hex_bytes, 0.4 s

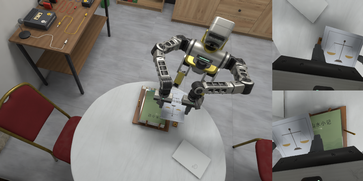R 207 1095 544, -1 98 -18, -97 4 23, 0. L 370 1094 500, -10 94 -32, -98 -3 22, 0. Base. Camera 1269, 3 86 51, 100 -4 0

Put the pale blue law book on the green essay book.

7D1BF786C7F580F826FFF7AEBDC8BE7FD7FC81AFFF800800800
